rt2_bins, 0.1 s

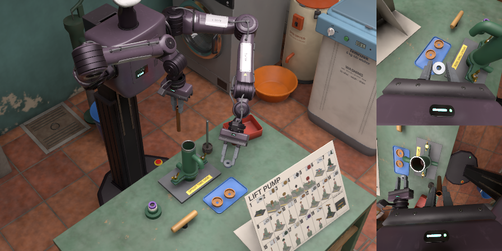R 346 -51 318, 0 -1 -100, -97 -23 0, 15. L 548 10 110, 24 -67 -70, -94 -35 1, 34. Base. Camera 1274 -976 1547, -48 51 -71, 74 67 -3

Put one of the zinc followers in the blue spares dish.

0 128 128 128 128 128 128 255 136 125 117 128 128 131 208 128 128 128
